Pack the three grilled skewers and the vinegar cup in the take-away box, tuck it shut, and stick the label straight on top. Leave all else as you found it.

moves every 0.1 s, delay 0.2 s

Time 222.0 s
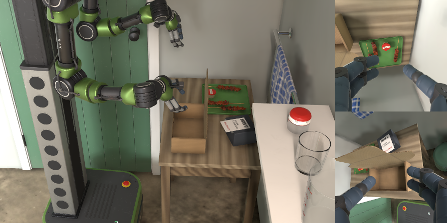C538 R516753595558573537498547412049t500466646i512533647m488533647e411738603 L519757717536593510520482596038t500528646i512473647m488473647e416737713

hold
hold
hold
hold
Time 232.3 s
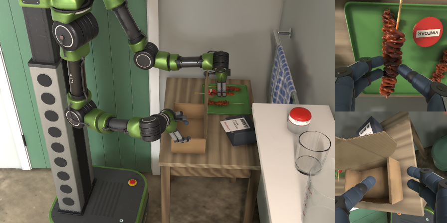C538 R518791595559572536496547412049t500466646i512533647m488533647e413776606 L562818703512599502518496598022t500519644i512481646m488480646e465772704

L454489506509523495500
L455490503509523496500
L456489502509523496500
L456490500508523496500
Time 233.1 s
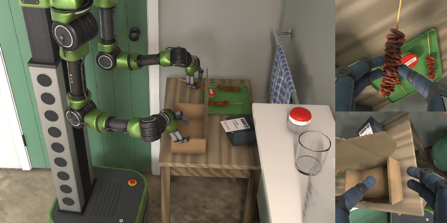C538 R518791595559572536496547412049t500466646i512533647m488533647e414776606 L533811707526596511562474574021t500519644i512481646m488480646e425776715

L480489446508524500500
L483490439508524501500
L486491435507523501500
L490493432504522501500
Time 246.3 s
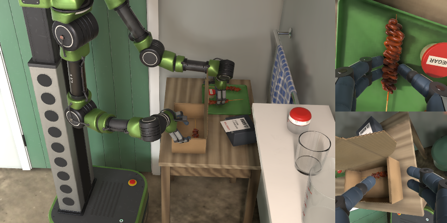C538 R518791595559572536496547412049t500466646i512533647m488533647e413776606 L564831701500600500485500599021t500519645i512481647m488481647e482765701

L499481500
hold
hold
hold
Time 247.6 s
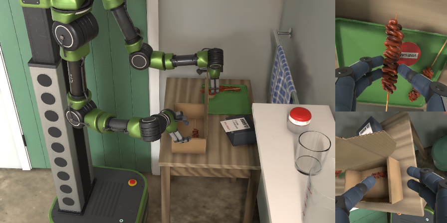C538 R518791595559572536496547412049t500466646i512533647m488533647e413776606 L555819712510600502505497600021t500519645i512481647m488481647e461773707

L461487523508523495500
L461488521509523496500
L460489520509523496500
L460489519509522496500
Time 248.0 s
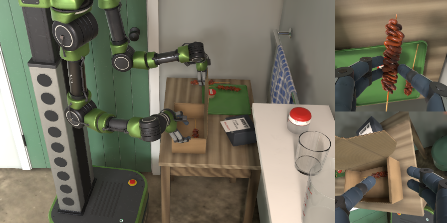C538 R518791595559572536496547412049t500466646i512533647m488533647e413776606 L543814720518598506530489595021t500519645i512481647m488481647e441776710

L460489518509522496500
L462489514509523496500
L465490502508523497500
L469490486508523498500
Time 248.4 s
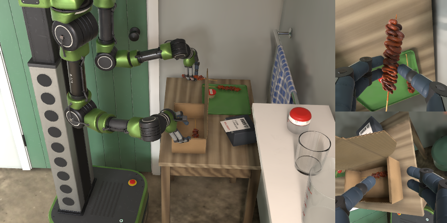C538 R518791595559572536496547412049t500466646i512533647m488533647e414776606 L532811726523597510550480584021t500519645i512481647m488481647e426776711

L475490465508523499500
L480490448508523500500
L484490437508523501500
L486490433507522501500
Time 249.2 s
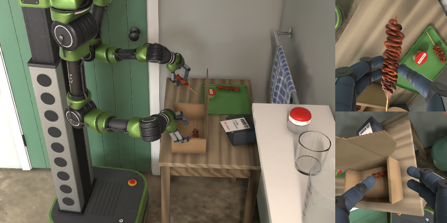C538 R518791595559572536496547412049t500466646i512533647m488533647e414776605 L517805700531594513584466541021t500519645i512481647m488481647e410771726

L505499429500521502500
L507500429499521502500
L508500429499521502500
L508501431499520502500
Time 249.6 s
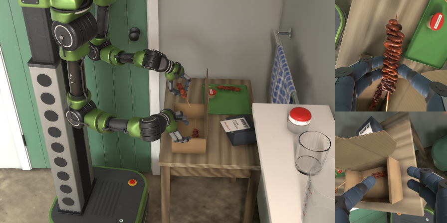C538 R518791595559572536496547412049t500466646i512533647m488533647e414776605 L517804680532594509591466522021t500519645i512481647m488481647e419773726

L508511440499517502500
L509524453499514501500
L510539471
L509548485
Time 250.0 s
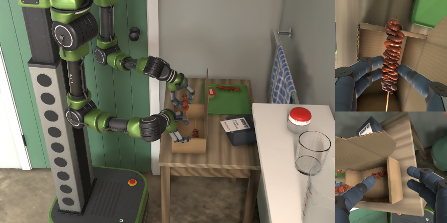C538 R518791595559572536496547412049t500466646i512533647m488533647e414776605 L520805657531595501595469502021t500519645i512481647m488481647e429776719

L508548495t500496499i500505498
L506544500
L505536501
L505528500
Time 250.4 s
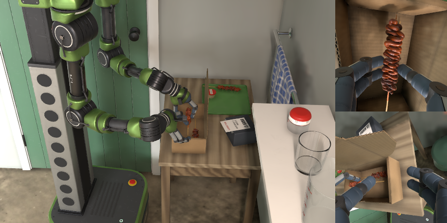C538 R518791595559572536496547412049t500466646i512533647m488533647e414776606 L523821650531595499595469495021t500519645i512482646m488481647e432776716

L508518500
L512510500
L514505500
L514502500
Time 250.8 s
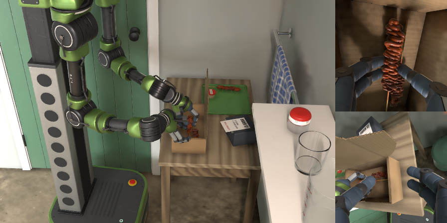C538 R518791595559572536496547412049t500466646i512533647m488533647e414776606 L526830650531595498595469495021t500519645i512482646m488482647e433776714

L509501500
L505500500
hold
hold
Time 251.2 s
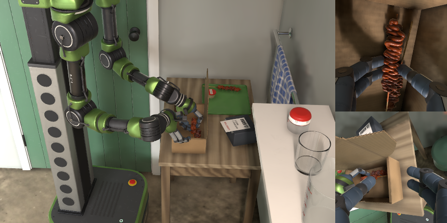C538 R518791595559572536496547412049t500466646i512533647m488533647e414776606 L530831649531595498595469495020t500519645i512482646m488482646e435776712

hold
Lt500497499i500503499m500503499
Lt500499500i500501500m500501500
Lt500501500i500499500m500499500
Lt500502500i500498500m500498500
Lt500503500i500497500m500496500
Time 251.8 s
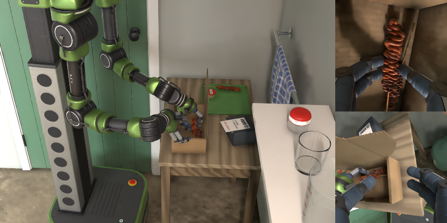C538 R518791595559572536496547412049t500466646i512533647m488533647e414776606 L530831649531595498595469495022t500520645i512481646m488481647e435776712

Lt500504500i500496500m500496500
Lm500496500
hold
L499498501
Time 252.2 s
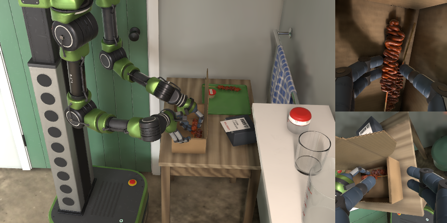C538 R518791595559572536496547412049t500466646i512533647m488533647e414776606 L530831649531595498595469495027t500523645i512479646m488478647e435776712

L496490501
L493480501t500501500
L490465503i500499500
L488454508500499500500
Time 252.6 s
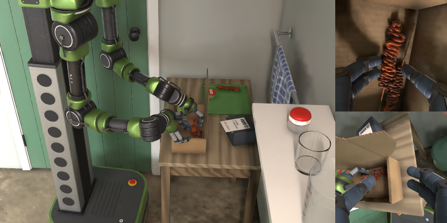C538 R518791595559572536496547412049t500466646i512533647m488533647e414776606 L530829649531595498595469495032t500525645i512477646m488476647e435776713

L489447519500496499500
L491448530499491499500
L495461538498485499500
L499477541497481499500
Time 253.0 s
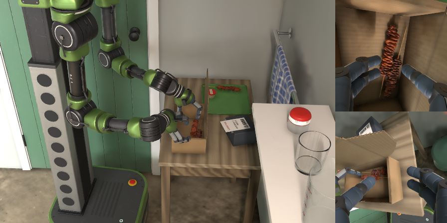C538 R518791595559572536496547412049t500466646i512533647m488533647e414776606 L527815653532595499595468497033t500525646i512476646m488476647e432776716

L502490542496478499500
L504496542495476499500
L504498541495476499500
L504499541496476499500
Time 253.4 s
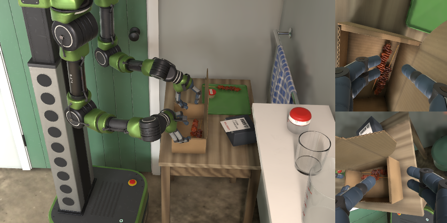C538 R518791595559572536496547412049t500466646i512533647m488533647e414776605 L527807666532595502593468518033t500525646i512476646m488476647e428776718

L504500541496476499500
L504500541496476499500
L504499541496476499500
L504499541496476500500
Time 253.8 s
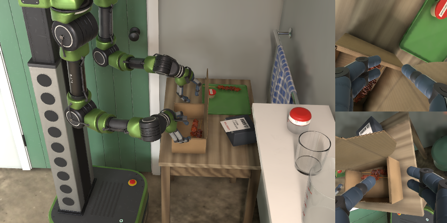C538 R518791595559572536496547412049t500466646i512533647m488533647e414776605 L528807679532595505584469544033t500525646i512476646m488476647e426776718

L505499541496476500500
L507500541495476500500
L512501541495476500500
L520503542494476501500
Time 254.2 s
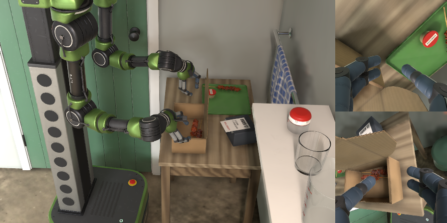C538 R518791595559572536496547412049t500466646i512533647m488533647e414776605 L530807693530595509569472566033t500525646i512476646m488476647e427776716

L531506543494477502500
L542508543493478503500
L551510542493479503500
L556510540493480504500
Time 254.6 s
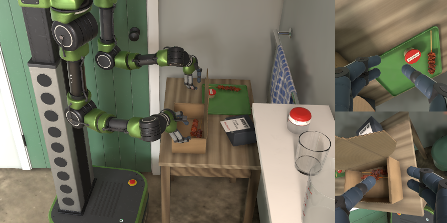C538 R518791595559572536496547412049t500466646i512533647m488533647e414776605 L537808706527596509550478584033t500525646i512476646m488476647e436776711

L558511538492480504500
L558512538492480504500
L556513537492479505500
L553512535493479505500
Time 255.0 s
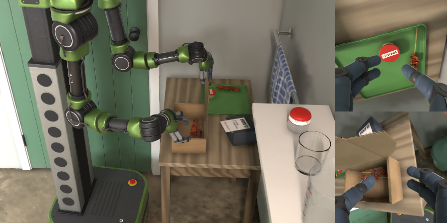C538 R518791595559572536496547412049t500466646i512533647m488533647e413776606 L556813719520598506530488595033t500525646i512476646m488476647e458774708

L544509529494482504500
L533507522496486503500
L519504513
L508501506499496500500
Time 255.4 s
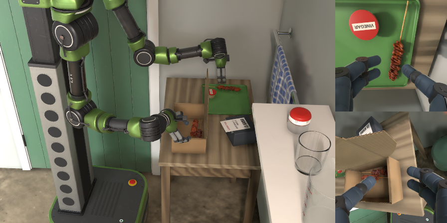C538 R518791595559572536496547412049t500466646i512533647m488533647e413776606 L572817729513599502509497600033t500525646i512476646m488476647e479767711

hold
hold
hold
hold
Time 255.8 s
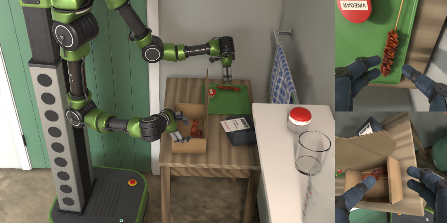C538 R518791595559572536496547412049t500466646i512533647m488533647e413776606 L576818731513599501503499600033t500525646i512476646m488476647e482765711

L502505499500501502500
L505511499500502505500
L509520498501503508500
L510527498501503510500
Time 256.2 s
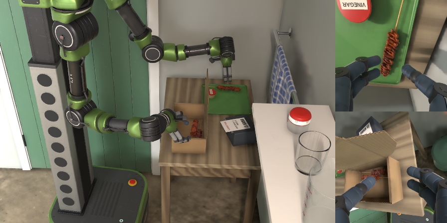C538 R518791595559572536496547412049t500466646i512533647m488533647e413776606 L577819731511599501504499600033t500525646i512476646m488476647e483764711

L509527498501503508500
L505525498500502505500
L502520499
L500517499500501501500
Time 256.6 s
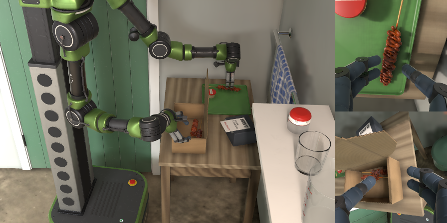C538 R518791595559572536496547412049t500466646i512533647m488533647e413776606 L580828731501600502507498600033t500525646i512476646m488476647e492759711

L499511500
hold
hold
hold
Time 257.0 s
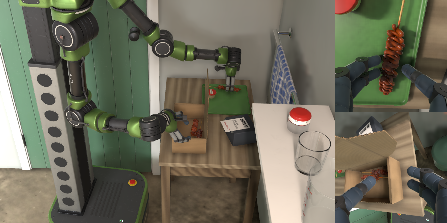C538 R518791595559572536496547412049t500466646i512533647m488533647e413776606 L580832731500600502508498600033t500525646i512476646m488476647e494758711

hold
Lt500492500i500508500m500508500
L499498500t500498500i500501500m500501500
Lt500495498i500504499m500504499
Lt500494498i500505499m500505499
Li500505499
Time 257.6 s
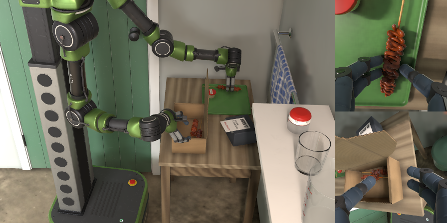C538 R518791595559572536496547412049t500466646i512533647m488533647e413776606 L580832731500600502508498600026t500522646i512479647m488479647e494758711

Lt500503501i500500501m500499500
Lt500500501i500501500m500501500
Lt500497499i500502499m500503499
hold
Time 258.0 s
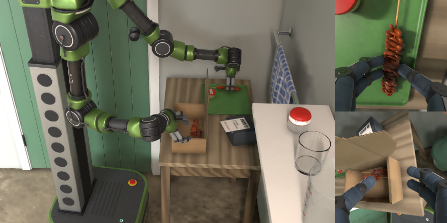C538 R518791595559572536496547412049t500466646i512533647m488533647e413776606 L580832731500600502508498600022t500520645i512481646m488481646e494758711

Lt500495499i500504499m500504499
Lt500496499
Lm500504499
L499498500
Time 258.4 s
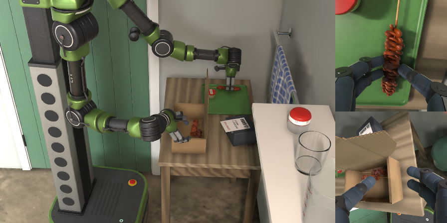C538 R518791595559572536496547412049t500466646i512533647m488533647e413776606 L580832731500600502508498600021t500519645i512481646m488481646e494758711

L499490500m500504499
L499482500
L499476500
L499475500
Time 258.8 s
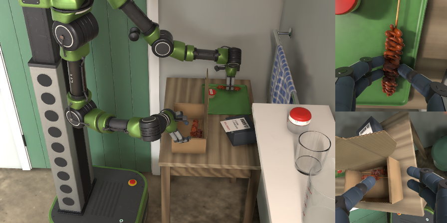C538 R518791595559572536496547412049t500466646i512533647m488533647e413776606 L580831731500600502508498600021t500519645i512482646m488481646e493758711

L499481500
hold
L499495500
hold
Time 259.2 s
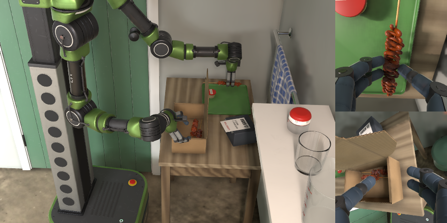C538 R518791595559572536496547412049t500466646i512533647m488533647e413776606 L580824731500600502508498600021t500519645i512482646m488481646e492759711

hold
hold
L490497495500502499500
L480495489501505497500
L463492480501508495500
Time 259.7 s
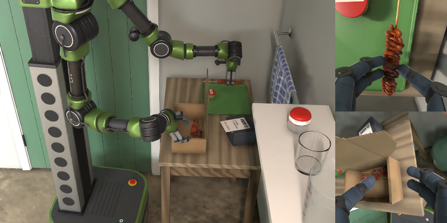C538 R518791595559572536496547412049t500466646i512533647m488533647e413776606 L580823731500600502508498600021t500519645i512482646m488481646e491759711

L450488473502512494500
L441486468503514493500
L438485466504517493500
L441485466505519493500
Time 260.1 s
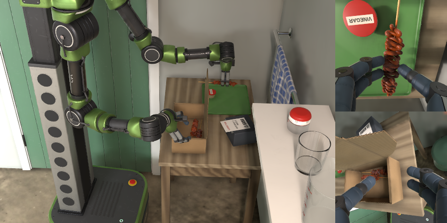C538 R518791595559572536496547412049t500466646i512533647m488533647e413776606 L569821724506600503518496598021t500519645i512482646m488481646e472770708

L447487468505521493500
L454489471506522494500
L461491474507523495500
L465492476508523495500
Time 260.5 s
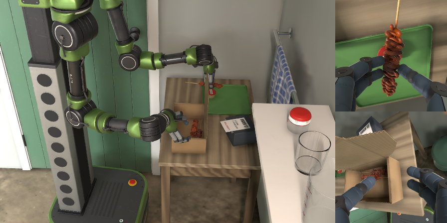C538 R518791595559572536496547412049t500466646i512533647m488533647e413776606 L550816714515599506537488592021t500519645i512482646m488481646e448776708

L467492476508523496500
L468492475508523496500
L469492473508523496500
L472491469507523497500
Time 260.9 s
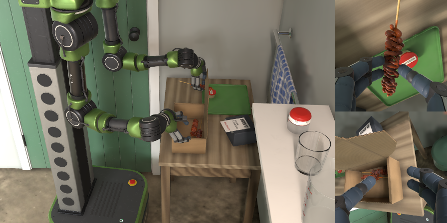C538 R518791595559572536496547412049t500466646i512533647m488533647e414776606 L539814706523597510559478578021t500519645i512482646m488481646e433776712

L475490464507524498500
L479489459507524499500
L481489454507524499500
L483490448506524500500
